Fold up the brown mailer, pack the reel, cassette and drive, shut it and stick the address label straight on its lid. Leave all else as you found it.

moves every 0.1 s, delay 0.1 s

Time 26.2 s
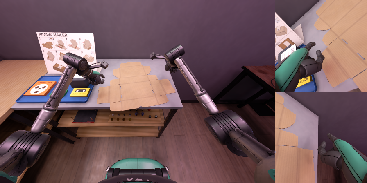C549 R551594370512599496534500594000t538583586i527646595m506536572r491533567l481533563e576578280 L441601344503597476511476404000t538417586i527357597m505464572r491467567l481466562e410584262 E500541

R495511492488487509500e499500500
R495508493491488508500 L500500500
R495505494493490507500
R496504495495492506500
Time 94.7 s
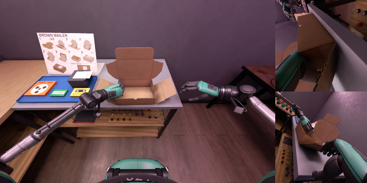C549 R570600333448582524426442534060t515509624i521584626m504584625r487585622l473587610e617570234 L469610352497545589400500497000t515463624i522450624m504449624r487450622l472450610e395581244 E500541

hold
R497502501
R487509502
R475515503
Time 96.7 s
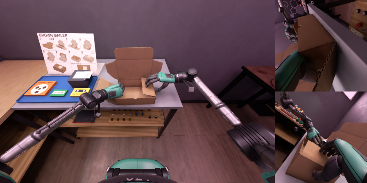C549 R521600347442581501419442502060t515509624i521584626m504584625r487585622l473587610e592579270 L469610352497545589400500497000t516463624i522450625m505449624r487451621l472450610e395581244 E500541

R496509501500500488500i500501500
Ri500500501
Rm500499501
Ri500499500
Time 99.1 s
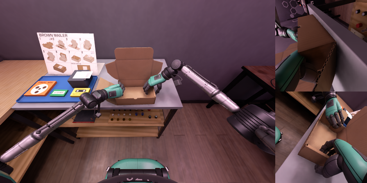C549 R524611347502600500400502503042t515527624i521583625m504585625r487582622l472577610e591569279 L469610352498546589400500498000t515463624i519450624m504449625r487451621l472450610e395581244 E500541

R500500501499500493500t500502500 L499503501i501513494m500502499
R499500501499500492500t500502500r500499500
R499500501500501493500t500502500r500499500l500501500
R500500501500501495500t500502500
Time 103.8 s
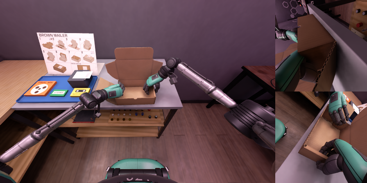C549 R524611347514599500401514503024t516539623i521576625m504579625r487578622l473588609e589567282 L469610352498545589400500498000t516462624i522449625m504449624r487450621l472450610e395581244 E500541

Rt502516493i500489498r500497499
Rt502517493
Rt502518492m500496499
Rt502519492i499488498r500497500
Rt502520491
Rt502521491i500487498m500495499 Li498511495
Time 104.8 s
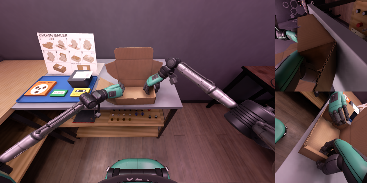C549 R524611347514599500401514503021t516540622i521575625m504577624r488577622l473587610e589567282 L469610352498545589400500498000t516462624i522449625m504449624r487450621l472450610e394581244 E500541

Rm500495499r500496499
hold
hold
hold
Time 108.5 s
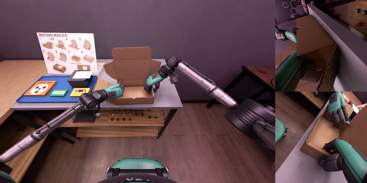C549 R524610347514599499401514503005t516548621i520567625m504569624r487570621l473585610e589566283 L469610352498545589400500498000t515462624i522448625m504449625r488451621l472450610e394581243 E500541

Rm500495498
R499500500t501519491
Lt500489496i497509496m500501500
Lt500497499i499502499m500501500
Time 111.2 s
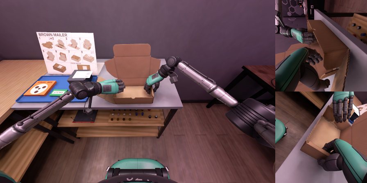C549 R524609347514599499401514503005t516548622i520568625m504569624r487570621l473585610e590566283 L465601345498567574400499497060t515491624i521416625m504416625r488415622l472413609e389573246 E500541

Rt501520490i500485496 L490471487482497495500
R500499499500499500500 L488472488482496495500
R501499495500498500500 L483477490482495494500
R501499493500497500500 L477482492482495493500
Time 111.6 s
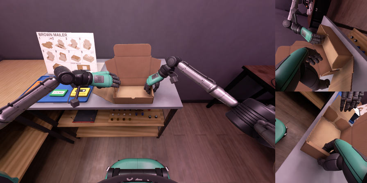C549 R524609347514599499401514502004t516548622i521567625m504568624r487569621l473585610e590566282 L460591339501584554400506492060t515491624i521416625m504416625r488415622l472413609e385565249 E500541

L471486493483495492500
L466489494484495491500
L462493493486495489500
L459495493487494488500
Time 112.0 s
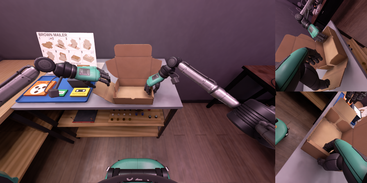C549 R524609345514599500401514500004t516549622i521568625m505568624r487568621l473585610e590566282 L446585334511594532403517481060t515491624i521416625m504416625r488415622l472413609e380558245 E500541

L458498492487493488500
L459502491488492488500
L460507491489492487500e493492478
L464513492492492486500
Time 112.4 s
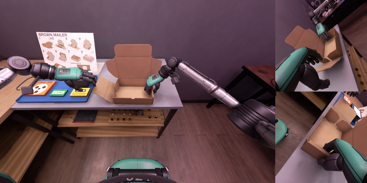C549 R524609345514599500401514500004t516549622i521568625m505568624r487568621l473585610e590566282 L432586331523595519409528469060t515491624i521416625m504416625r488415622l472413609e377554238 E500541

L475519494497492485500
Ri500484495m500492496r501497499 L486525496502493484500
L493530498506495484500
L497529499508497486500
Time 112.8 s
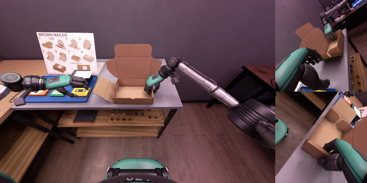C549 R524609345514599500401514500004t516548622i521568625m504568623r487568620l473585610e590566282 L423594328542588521421547460060t515491624i521416625m504416625r488415622l472413609e377557230 E500541

L500517499505498492500
L501506499
hold
hold
hold
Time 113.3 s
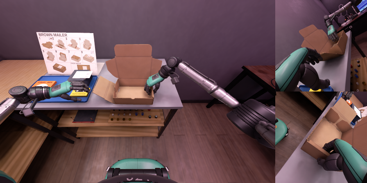C549 R524609345514599500401514500004t516548622i521567625m504567623r488567620l473585610e590566282 L423600328550582527428557461060t515491624i521416625m504416625r488415622l472413609e382567226 E500541

hold
R500500499 L500499500
hold
R500499499
L500499499
hold
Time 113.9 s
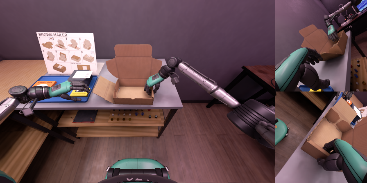C549 R524609345514599500401514500004t516548622i521567625m504567623r488567620l473585610e591566282 L423600328550582527428557461060t515491624i521416625m504416625r488415622l472413609e382567226 E500541

hold
L508507503500501500500
L518516507500502500500
L526513511501503499500e508511516
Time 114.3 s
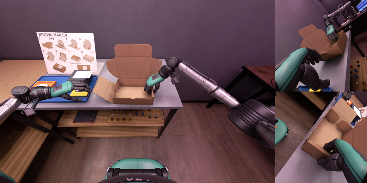C549 R524609345514599500401514500004t516548622i521567625m504567623r488567620l473585610e591566282 L426603329550582526427557462060t515491624i521416625m504416625r488415622l472413609e383569228 E500541

L529499513501504498500
Rt499520490r500498500 L529485513501506497500
L528479511502508496500
L527480512502511496500
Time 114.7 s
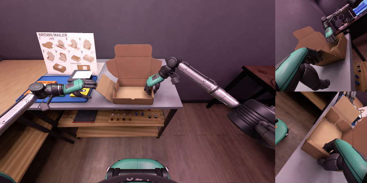C549 R524609345514599500401514500004t516548622i521567625m504567623r488567621l473585610e591566282 L438599335556580523426560469060t515491624i521416625m504416625r488415622l472413609e386572237 E500541

L528484514502515496500
L531490516501516495500
L533495515501514494500
L534500514501513494500
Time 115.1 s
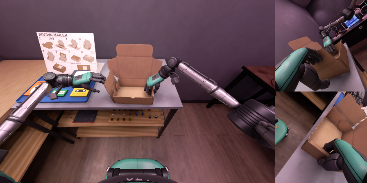C549 R524609345514599500401514500004t516548623i521567625m504567623r488567621l473585610e591566282 L451594341565575512426566486060t515491624i521416625m504416625r488415622l472413609e395576252 E500541

L533503513501512496500
L534508511500508498500
L534513507500503501500i500499501e517503515
L528516504500500508500i501497501
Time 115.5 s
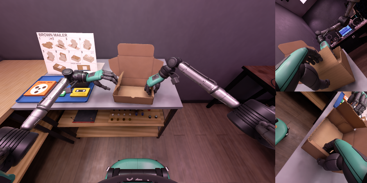C549 R525609345514599500401514500004t516547623i521567625m504566622r488566621l473585610e591566282 L463596345569572504428569495058t515491624i521418625m504416625r488415622l472413609e403578262 E500541

Rm500494498r500498500 L518516501500499515500i501497501
L510515500499500518500
L507514500499500519500
L505509500499500514500i499501499
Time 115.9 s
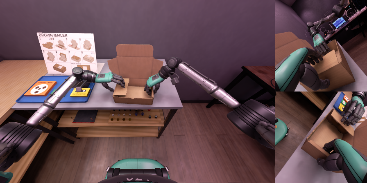C549 R525610345514599500401514500004t516547623i521567625m504566622r488565621l473585610e591566282 L470603346553585503416553495060t515491624i522415626m504416625r488415622l472413609e405577266 E500541

Rr500497499 L502504500500499507500
hold
hold
hold
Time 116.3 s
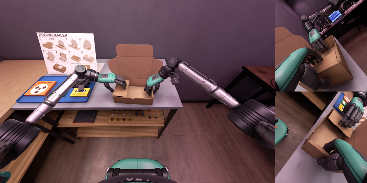C549 R524610345514599500401514500004t516547623i521567625m504566622r488565621l473585610e591566282 L470605346545589503411545494060t515491624i521416625m504415625r488415622l472413609e404575267 E500541

L500503500500500504500t500498500i500502500r500501500l500502500
L500505500499500509500t500494500i500506500m500500501r500505500l500506500
L500506501499500511500m500500501
L500507501499500511500t500495500i500500501m500501500r500505500l500505500
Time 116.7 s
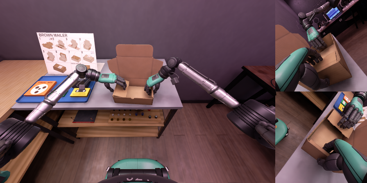C549 R524609345514599500401514500004t516547623i521567625m504566622r488565621l473585610e591566282 L470606346538592503408538494056t515487624i521418625m504415626r488418622l472418609e404574267 E500541

L500507501500500511500t500496500i500503500m500502499l500501500
L499507501500500510500t500494500i500504500m500502499r500501500
L499506500499500510500t500494500i500505500m500502500l500501500
L498505500499500509500i500505500m500503500r500501500l500502500
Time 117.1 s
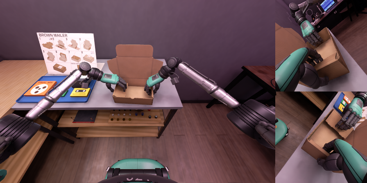C549 R524610345514599500401514500004t516548623i521567625m504566622r488565621l473585610e590566282 L469609346524597502403525494048t515482624i521420625m504417625r488420621l472420609e404572270 E500541

L499505500500500508500t500496499i500505500m500504500l500503500
L498505500500500508500t500496500i500505500m500504500l500503500
L498504500500500508500t500496500i500505500m500503500l500503500
L498504500499500508500t500497500m500503500l500503500
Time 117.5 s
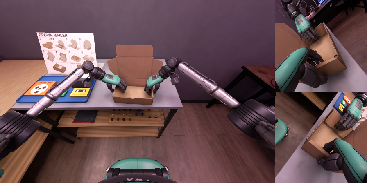C549 R524609345514599500401514500004t516548623i521567625m504566622r488565621l473585610e590566282 L468611346513599501401513494039t515477624i521424625m504421625r488421621l472423609e404571271 E500541

L498504499499500507500t500496499i500505499m500503500r500501500l500504500
L498502500500500506500i500505499m500503500
Lm500503500l500503500
Lt500498500i500504500
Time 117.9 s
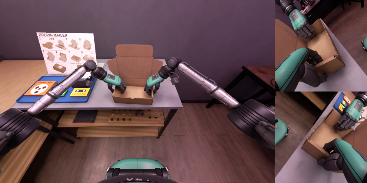C549 R524609345514599500401514500004t516548623i521567625m504566622r488565621l473585610e590566282 L467612346504600501400504494032t515473623i521427625m504424625r488422621l472427609e405569273 E500541

Li500504500r500501500
Rt498521489m501495499 Li500504500m500502500l500501500
Lt500497500i500505500m500503500l500502500
Lt500496499i500505499r500501500
L500500500500500499500t500494499i500506499m500503499l500502500
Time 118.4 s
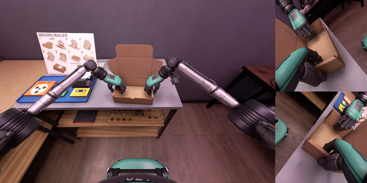C549 R524609345514599500401514500004t516548623i521567625m505566623r488565621l473585610e590566282 L467612346503600501400504494029t515471623i521429625m504426625r488423622l472429609e405569273 E500541

L501500499500500498500t501493498i500507498m500504499r500501500l500502500
Lt501492498r500501500
L501500499500500498500t501491498i500506499r500502500
L502500500t501490497m500502500
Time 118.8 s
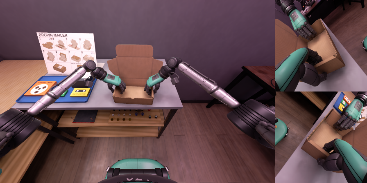C549 R525609345514599500401514500004t516548623i521567625m505566623r488565621l473585610e591566282 L467613346505600501400505494023t516469623i521432625m504429625r488424622l472431609e405569273 E500541

L501500500500500500500t501489497i500506499r500502500l501501500
L501500500500500503500t501487497i500506499m500503500r500502500l501502500
L500500499499500504500t501486496i500507498m500503499r500502500
L499501499499500505500t501485496i500508498m500504499r500502500l500501500
